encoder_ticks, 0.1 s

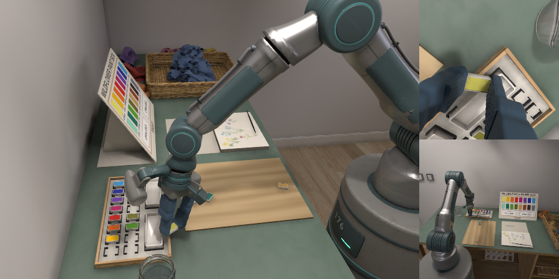R joints 2 42 95 15 33 45, 669 11 57, 20 13 -97, 83 50 24, 28. Torso joints 161. Base. Camera 680 553 671, -16 -82 -55, -98 17 4
2072,2522,3126,2216,2422,2561,28,161,0,0,2048

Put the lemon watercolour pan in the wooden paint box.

2049,2593,2982,2130,2461,2813,25,161,0,0,2048
